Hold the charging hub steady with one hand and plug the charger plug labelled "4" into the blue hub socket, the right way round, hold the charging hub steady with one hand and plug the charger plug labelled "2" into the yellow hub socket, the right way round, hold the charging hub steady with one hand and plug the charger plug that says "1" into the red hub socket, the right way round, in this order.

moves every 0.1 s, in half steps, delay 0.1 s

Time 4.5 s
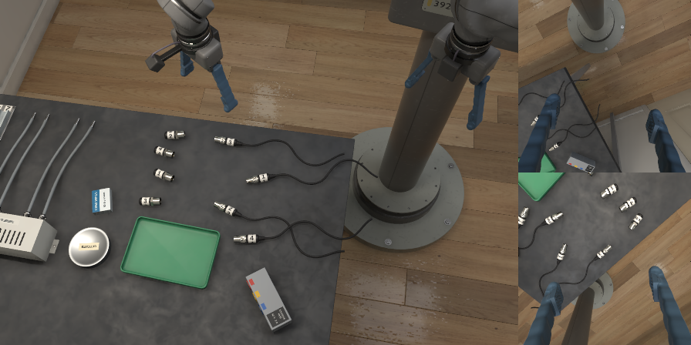C563 R458732417500600500428500570124e461653500 L573713390500600500571500430124e647654352

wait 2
R494502499498500499500
R485502500496500500500
R472506498492498499500
R462508496487498499500
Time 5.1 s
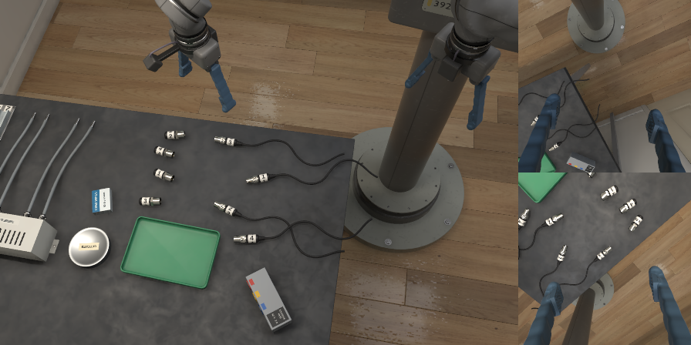C563 R455732417500600497428502570124e460655501 L573713390500600500571500430124e647654352

R452514494484496497500
R446520493482496496500e488566532
R441528491479494497500e489578530
R440538488479492497500
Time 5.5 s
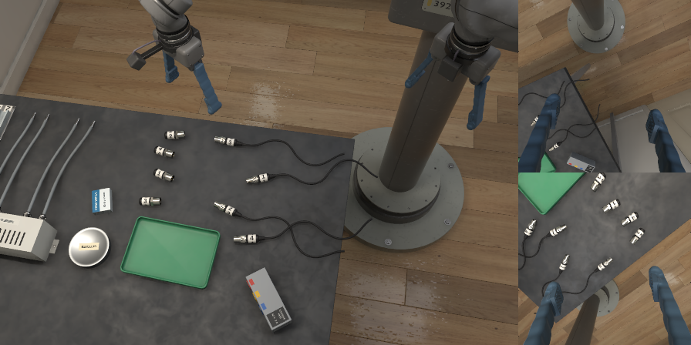C563 R446735416503599487427511567124e458667507 L573713390500600500571500430124e647654352

R441550480477490496500
R445562471477486496500e489620506
R453572457477482498500e493630492
R466580443476480500500e496636474
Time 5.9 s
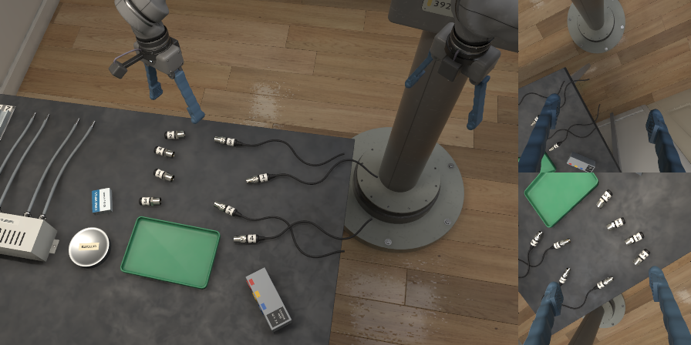C563 R436745411507596473422522558124e456688509 L573713390500600500571500430124e647654352

R482586424478476501500e499632453
R500590408478472501500e505628434
R517588389479466502500e509620416
R536582371480462504500e515610399
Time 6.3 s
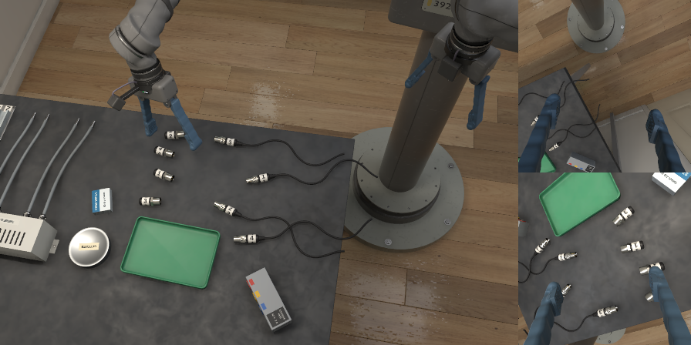C563 R434761396514591462414530540124e456712498 L573713390500600500571500430124e647654352

R553572357481458509500e521596385
R569558347482456512500e528580374
R582542342483454514500e533564368
R594526340484454517500e536548365
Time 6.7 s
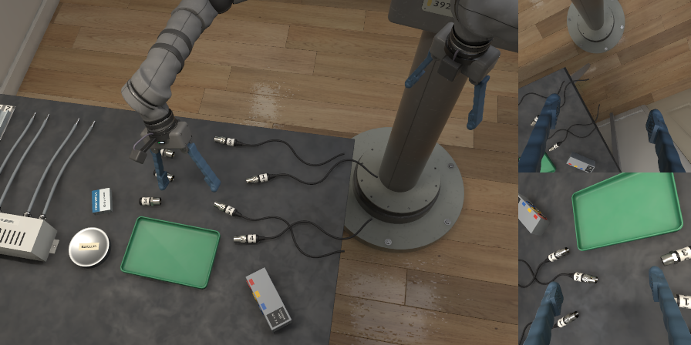C563 R443772373520588457406529516124e459724481 L573713390500600500571500430124e647654353

R601512344485454519500e542532368
R603498353485456519500e544518373
R601488363487458520500e544506382
R596480379487460520500e543496394
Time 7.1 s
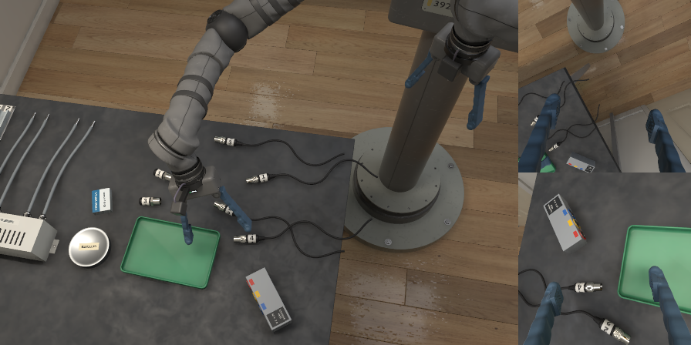C563 R463774343524587456403518482124e468731451 L573713390500600500571500430124e647654353

R589476395488464521500
R579474413489468519500
R564476430491474516500
R551480446494480513500
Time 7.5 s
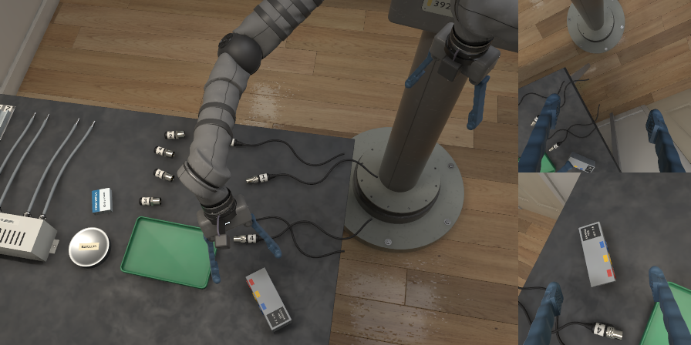C563 R478769326523587456408505461124e476729436 L573713390500600500571500430124e647654352

R533484465496488509500
R520490480498494505500
hold
hold
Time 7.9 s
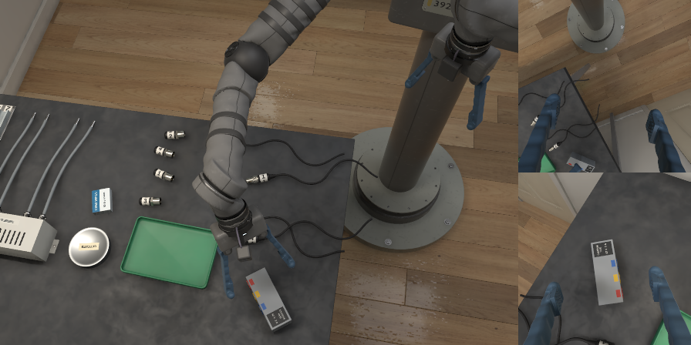C563 R483767321522587455410500456124e478728431 L573713390500600500571500430124e647654352

hold
R500534500500500500460
R498568499500500500460
R497592501500500500460
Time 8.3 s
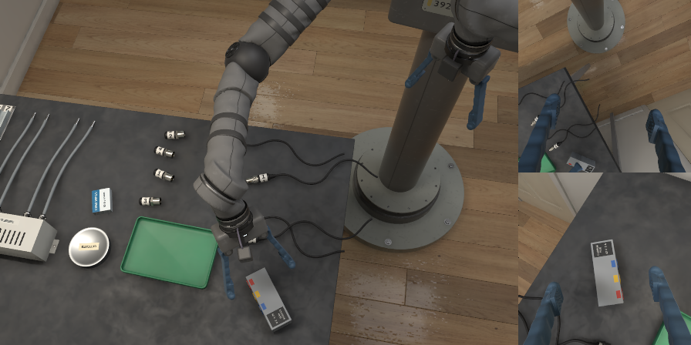C563 R483773321522587456410500456123e479730432 L573713390500600500571500430124e647654352

R497588501498500499460
R499574502498500499471
R500558500
R500536500
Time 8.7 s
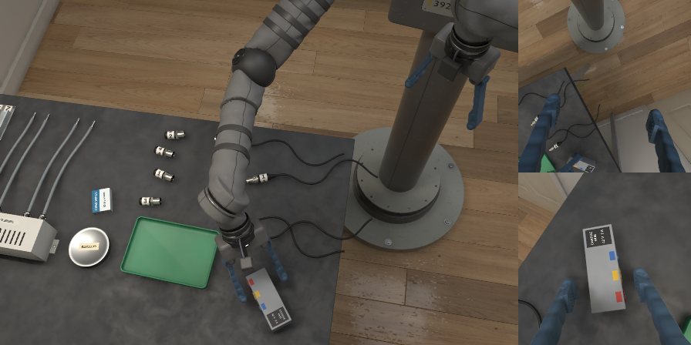C563 R482787321523586455410501456074e482735432 L573713390500600500571500430124e647654352

hold
hold
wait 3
R500500500502500501460
R500500500500500500460
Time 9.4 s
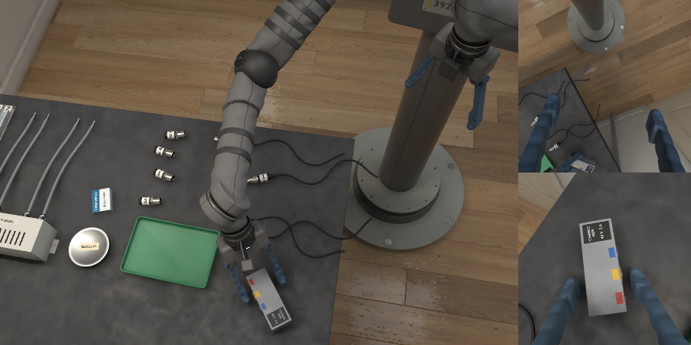C563 R482789321522586455410500456074e483736433 L573713390500600500571500430124e647654352

R500500500500500500460
hold
R500500500500500500460
R500500500500500500460
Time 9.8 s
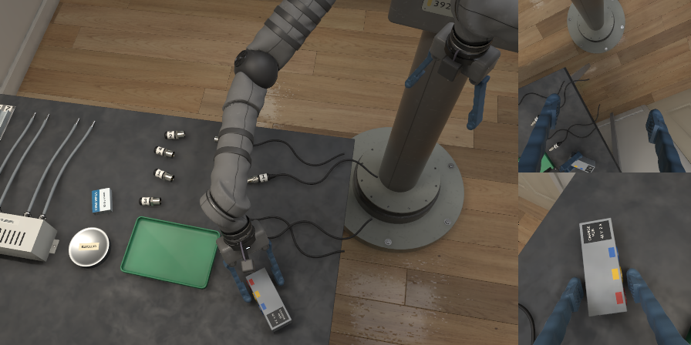C563 R482789321522587455410500456049e483736433 L573713390500600500571500430124e647654352

R500500500500500500490
R500500500500500500490
R506494501500506500490
R517484501500518500500
R531478503500538500500
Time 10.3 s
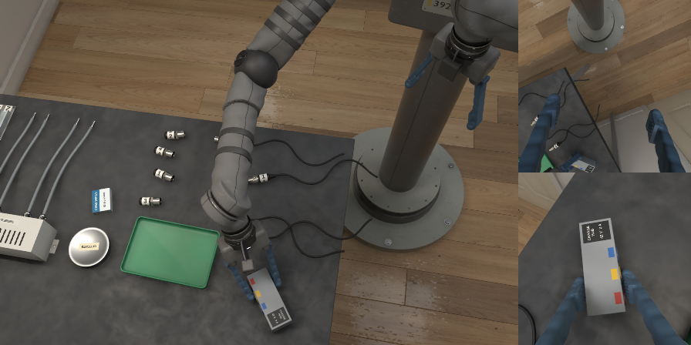C563 R483788321520587454409500460049e482737434 L573713390500600500571500430124e647654352

R548480506500560500500
R560486507500578500500
R568492511500590500500
R569496511498594499500
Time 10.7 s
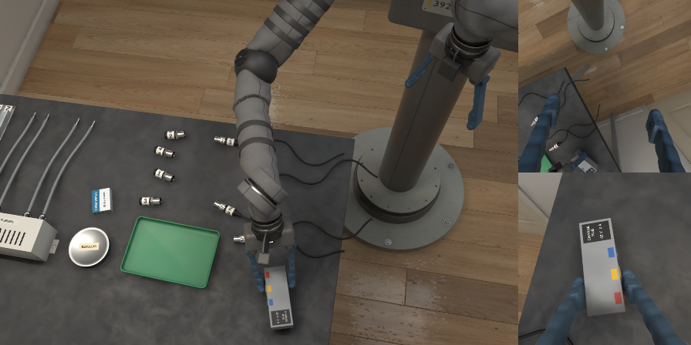C563 R493785323498587451400499502049e484741437 L573713390500600500571500430124e647654352

R568502511498592499500
R558506508498580499500
R547510508500564500500
R534512507500546500500
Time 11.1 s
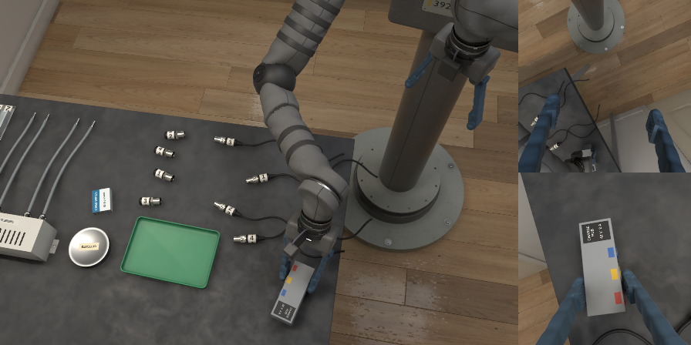C563 R504786325475587457414500551049e496748431 L573713390500600500571500430124e647654352

R524516506502528501500
R514514504500516500500
R507510503500506500500
hold
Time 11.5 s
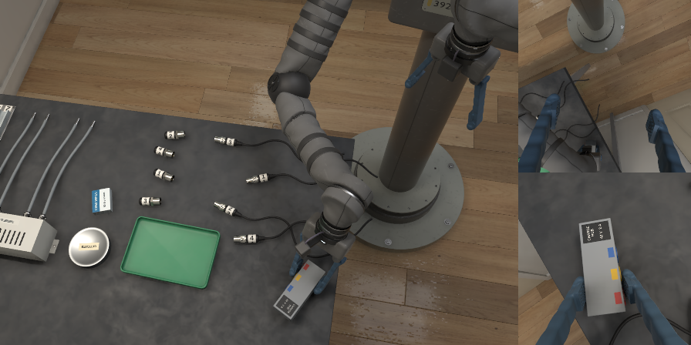C563 R507789325469587461422500562049e501750428 L573713390500600500571500430124e647654352

hold
hold
R500502500502500501540 L484512482516480498460
R500496500502500501540 L467524466533458495460
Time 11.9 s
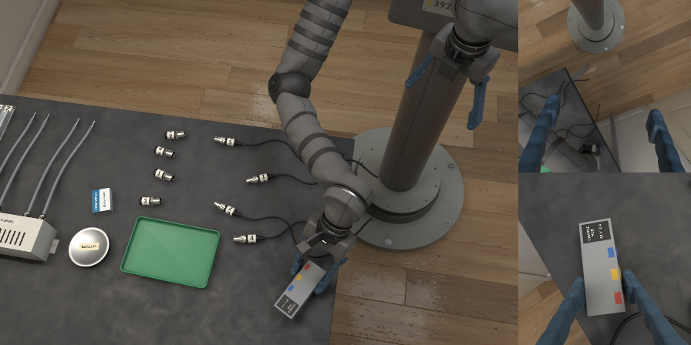C563 R507789325469586460421500562049e501750428 L572713389500600502573501432124e647655352

R499464497500498500540 L449534447547438493460
R500430496497490501540 L442538439552430491500
R501420494491462505500 L439540435554426491460
R503436488485432509500 L437542435557424490479
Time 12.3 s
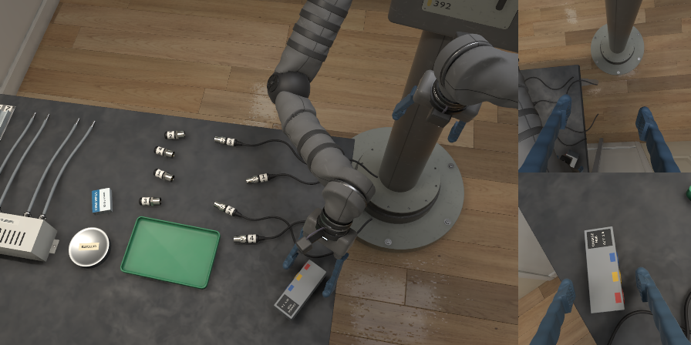C563 R507779325471585456417500555090e499748428 L562719379498594534594512470084e645670348

R502456486476408509500 L435542434556424492500
R505470485472396505500 L435540434556426492500
R508482486471396500500e405462580 L441536436552430492500
R508486488471402496500e424460562 L443532441549436493500
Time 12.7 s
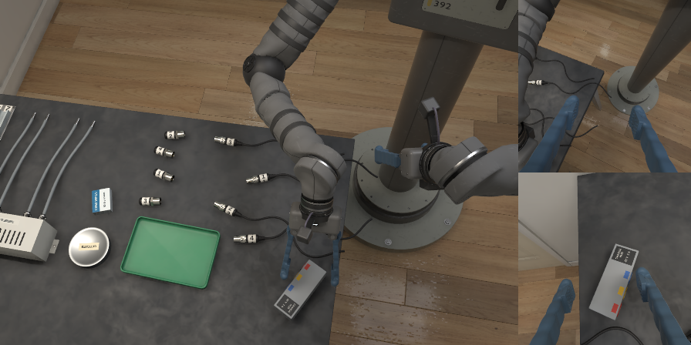C563 R508773322501577436400500499090e483743441 L551726367482578560598508519074e644687346

R505492489472410494500 L448530446544440494500
R504496491474414490500 L449530447542442495500
R502500490477418488500e505496485 L449528447542442495500
R501514492481424485500e530508458 L445530442546438495500
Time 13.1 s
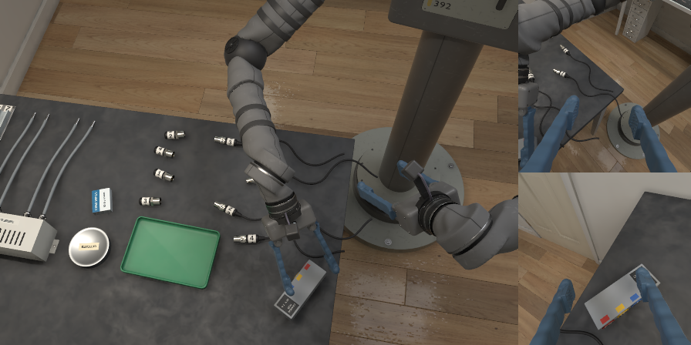C563 R509773321540566436415500447090e477739445 L542732357460561569584494554074e643700347

R506532492483432484500 L439534435552432492500
R506534496486452487500 L435536429554426491500
R505518498492474494500 L432538426557424490500
R502506501 L433538424556422492500
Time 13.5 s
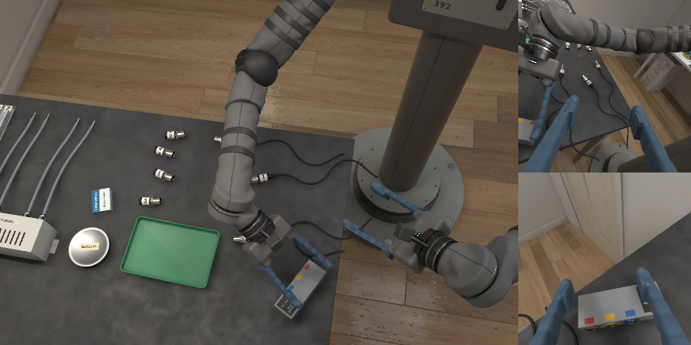C563 R510777320564557448437501423090e484740436 L530738345434542563554467578074e643714350

L432538421558422493500
L438536424553426493500
L443532431549432493500
L460522452535450496500
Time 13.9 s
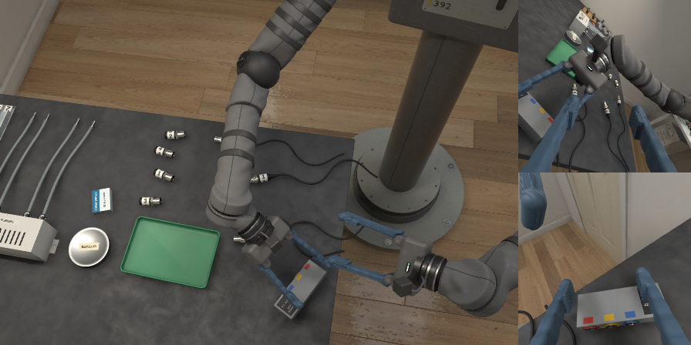C563 R510777320564557449437500422090e484740435 L519745332413528540515438577074e644726355

R500500500 L479510473
hold
hold
hold
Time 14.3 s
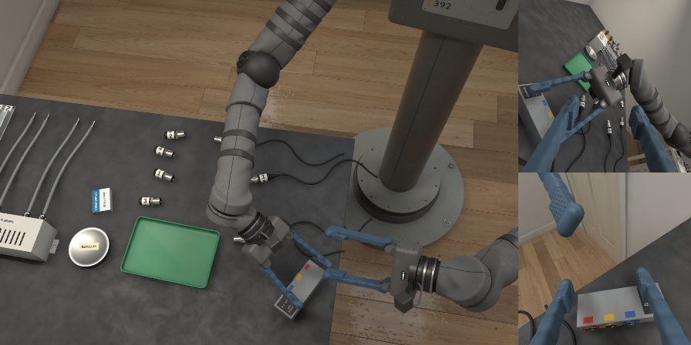C563 R510778320564557449437500422090e484740435 L517746328409526532506432573074e645729356

R488486508506522507460
R476472515514546513460 L500500500500500500500
R466470526520568518460
R464478532525578518500
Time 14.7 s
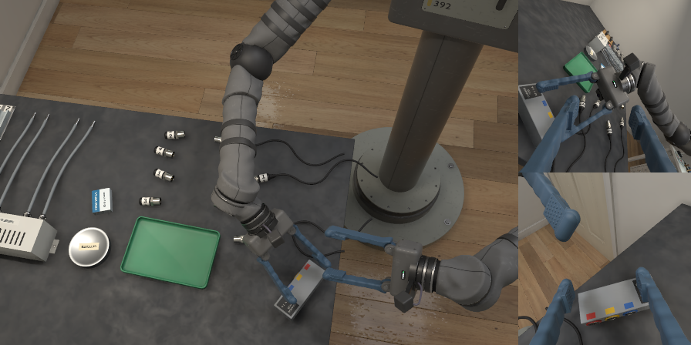C563 R506774322546566440421500439081e477738444 L517746329409526532506432573074e645729356

R462486536529582513460e465476535 L500500500
R458488536531586509479e484480506
R455492537532590506500
R454496539535594505500
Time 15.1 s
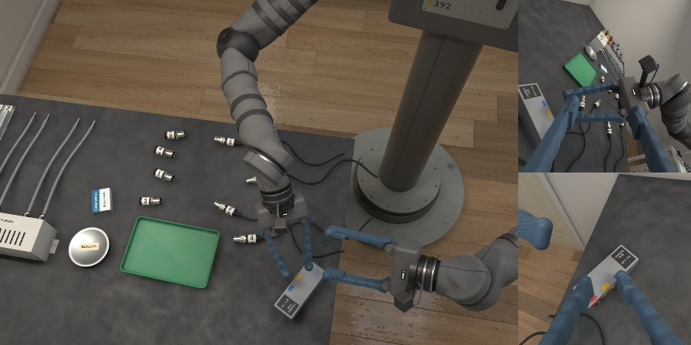C563 R499772329509579439401501487035e472735448 L517746329409526532506432573074e645729356

R455500541536594499500
R454500543537594495500
R456502544536594488500
R458504545536594483500
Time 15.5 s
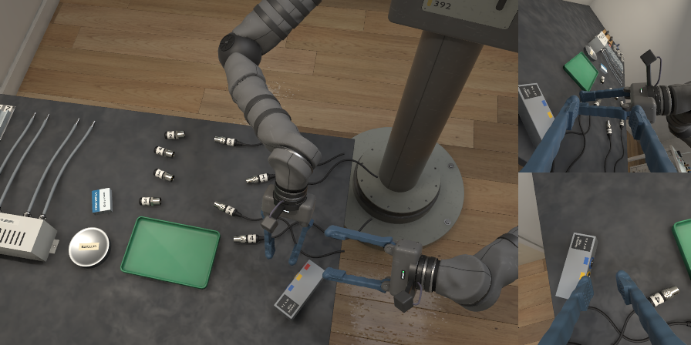C563 R491772336482590461410501543035e475731439 L517746329409526532506432573074e645729356

R462508545532594477500
R462510545529594474500
R464512545524594471500
R467514544519594467500
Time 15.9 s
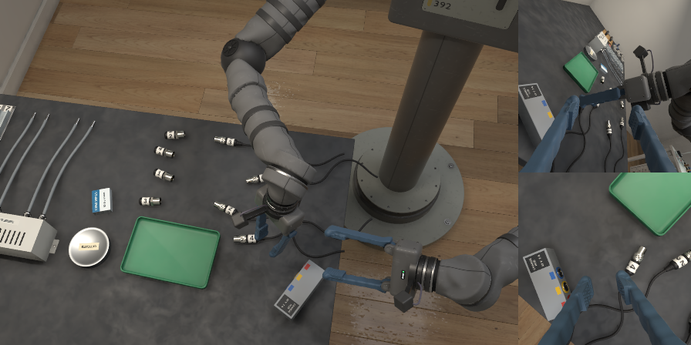C563 R485774344483598488449501586035e476725432 L517746329409526531506432573074e645729356

R471520540514588469500
R474528534509578471500
R480526524505554478500
R490516513501528487500
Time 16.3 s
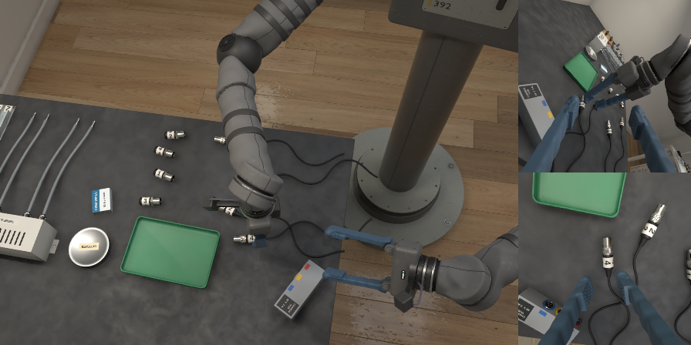C563 R480778351498600500496500600035e474723433 L517746329409526531506432573074e645729356

R498504504500510496500
hold
hold
R500522500500500500496
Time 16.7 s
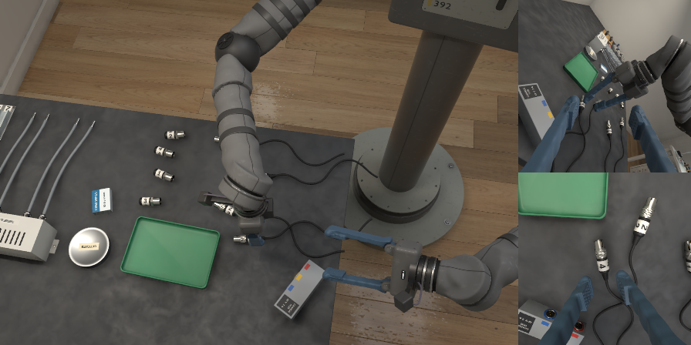C563 R480779351500600500500500600035e474723434 L517746329409526531506432573074e645729356

R500544500
R500556500
R500552500
R503540499
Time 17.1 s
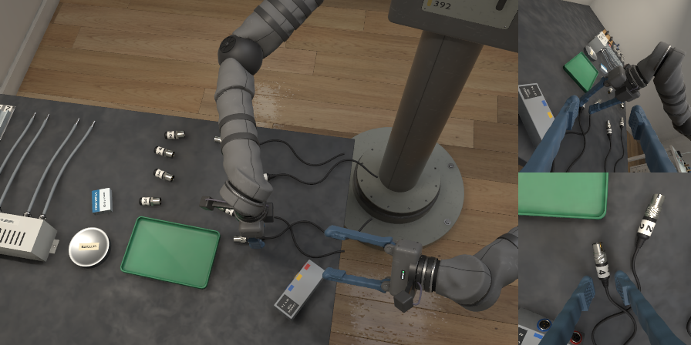C563 R479787351500600500500500600031e475727434 L517746329409526531506432573074e645729356

R502534501
R500520500
hold
hold
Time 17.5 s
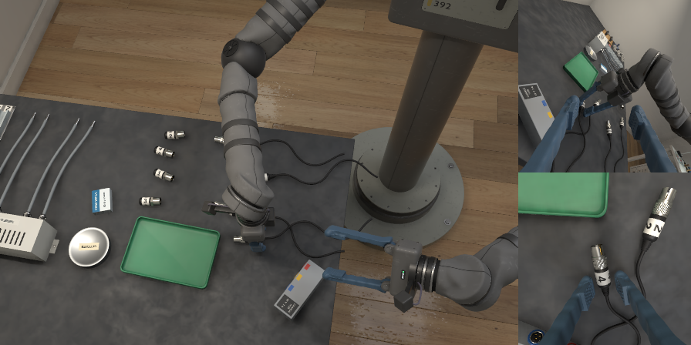C563 R480791351500600500500500600031e476729434 L517746329409526531506432573074e645729356

hold
R500500500500500500470 L500500500500500500466
hold
hold
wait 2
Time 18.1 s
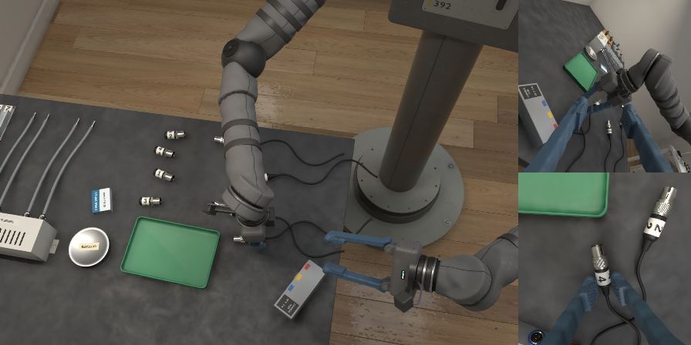C563 R480791351500600500500500600017e476729434 L517746329409526532506432573040e645729356

hold
R500486500 L497500501
R498462499 L495500502
R499434497499494502500 L489500504
R500412496499486502500e488464488 L489500504
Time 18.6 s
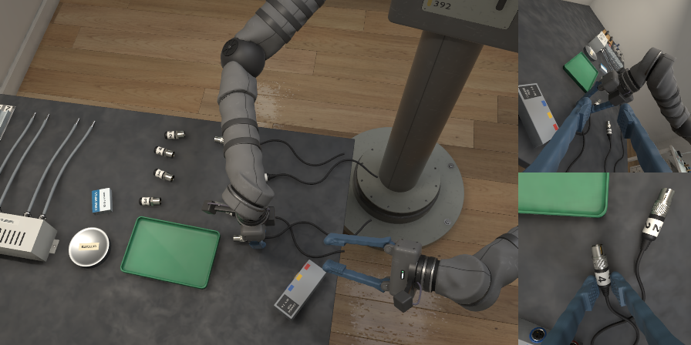C563 R480787351500600500500500600017e475726434 L516746329409526532506432573040e644729356

R503408493501470503500 L489500506
R501416492501452503500 L489500506
R501432492500436504500 L487500505
R501448492499430506500 L487500505
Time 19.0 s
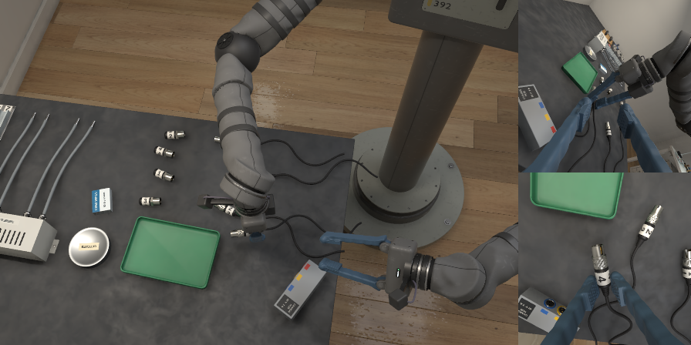C563 R480772350498600499479501598017e473720432 L514746330409526532506432573040e642729356

R502458490498426505500 L487500505
R502464490498426505500e504502495 L487500505
R501468492496426505500 L484500506
R501474492495428506500 L484502506
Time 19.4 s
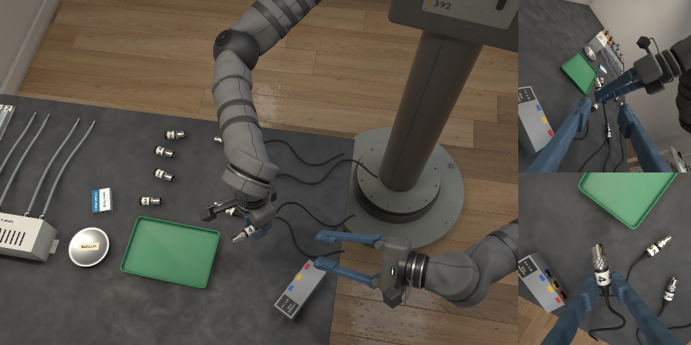C563 R480764348496600496438501578017e474720431 L511746331409526532506432573040e640729356

R501478492495426506500 L484502506
R502478490494426504500 L484502506
R502480490495426502500e505514502 L484500506
R502480490493426501500e506516501 L483500508
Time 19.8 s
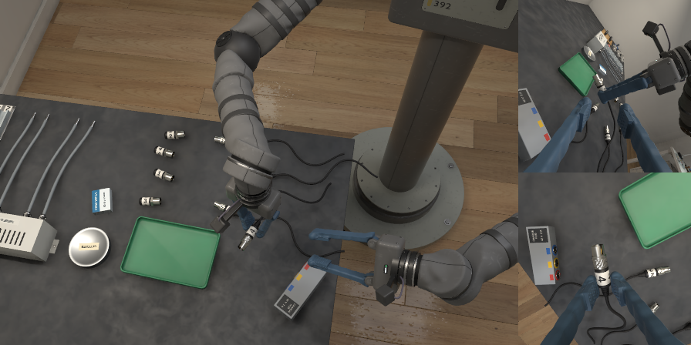C563 R480760347496599490409500542017e474721432 L509747332409526532506432573040e638729357

R503484493493426501500e508518501 L483500508
R503486493493426501500 L484500506
R503486493493426501500 L484500506
R504488491494426499500 L484500506
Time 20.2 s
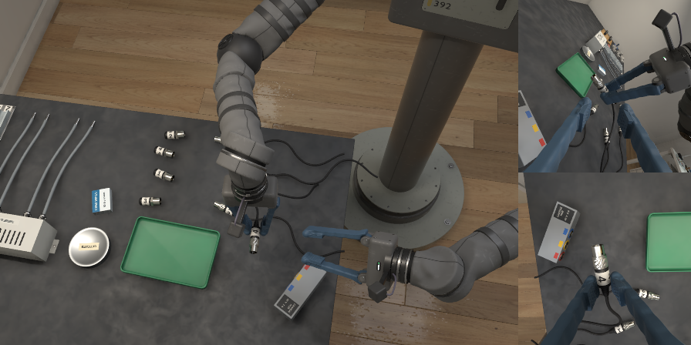C563 R481757345501599485400500497017e475724432 L506747333409526532506432573040e635728357

R503488493494426499500 L486502507
R503488493493426497500e514510489 L486502507
R503490493493426497500 L487502505
R504492491493426497500 L487500505
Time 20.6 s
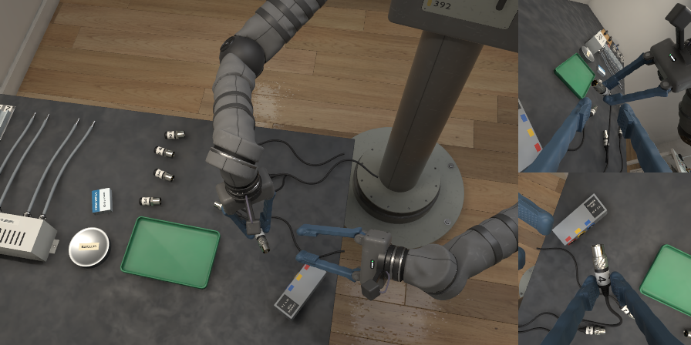C563 R482754344510598483412500452017e477725430 L503747334409526532506432573040e633728358

R506492492495426498500 L487500505
R506492492495426496500e507480479 L489500504
R504496491495430496500e506476476 L489502504
R504500491496436494500 L489502504
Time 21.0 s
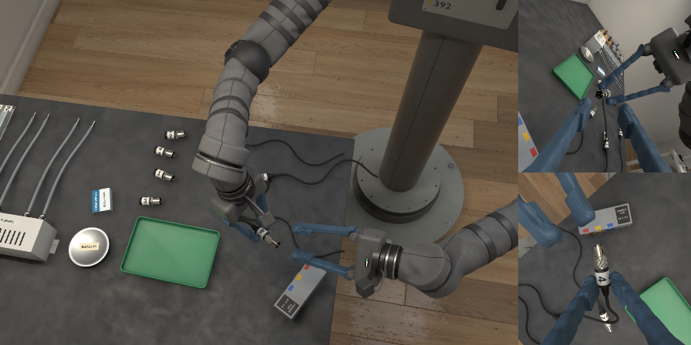C563 R482753342519597487443500418017e479722426 L501747335409526532506432573040e631728358

R503502493497452497500 L492502503
R502502496498472499500 L495500502
hold
hold
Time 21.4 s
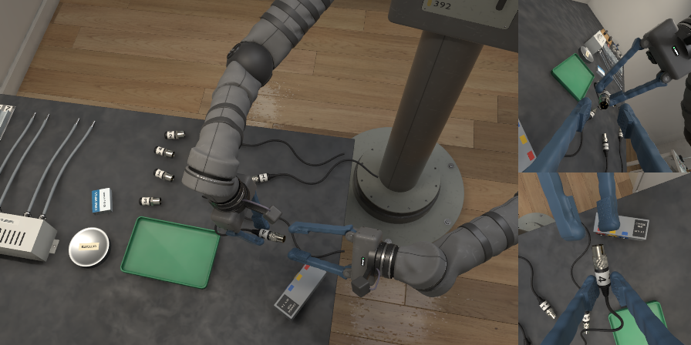C563 R483754341524597491467500406017e481721423 L499747335409526532506432573040e630728359

hold
hold
hold
R500500500501500498500
L500500500505498498500
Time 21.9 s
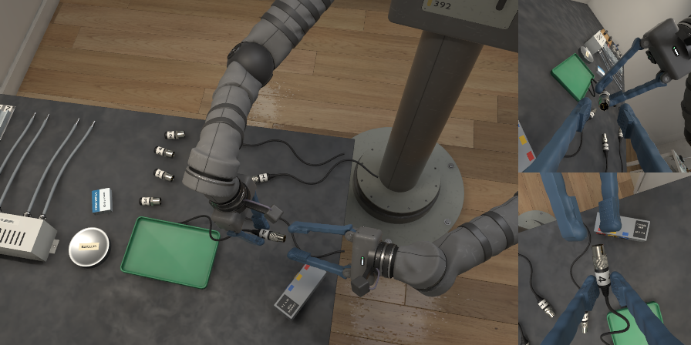C563 R483754341524597491467500405017e481721423 L499747336409526532506432573040e630728359

L495502502523494493500
L489504504546488486500
L481506507567482478500
L475508506579480472500
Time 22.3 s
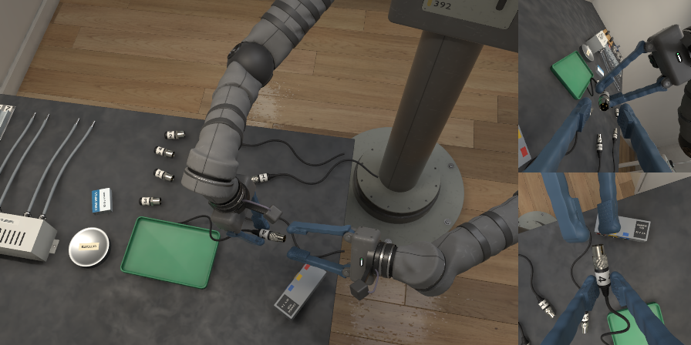C563 R483754341525597492468500405017e481721423 L498748336409525532499420560040e628728359

L469508510581480471500
L464510512578480474500
L461512513559484481500
L464512512539488487500
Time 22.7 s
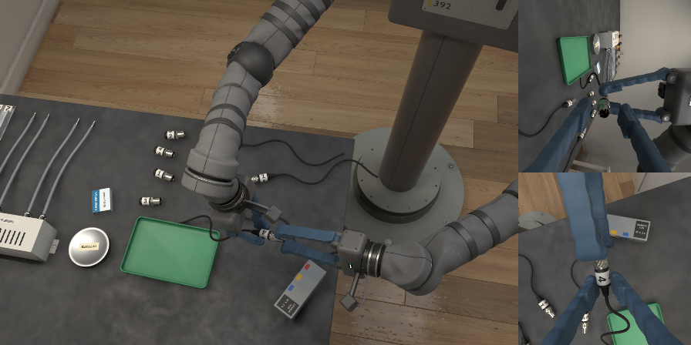C563 R483754341525597492468500405017e481720423 L493749338409525533478403513040e621726361

L474508508
hold
hold
L500500500500500500500
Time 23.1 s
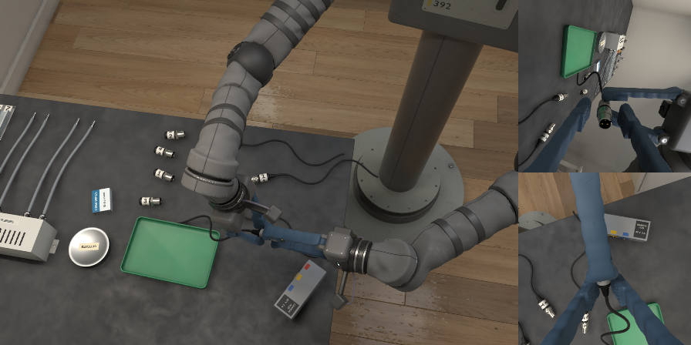C563 R483754341525597492468500405017e481721423 L488751339409525533474403501040e618726362

hold
L500500500500500500460
hold
hold
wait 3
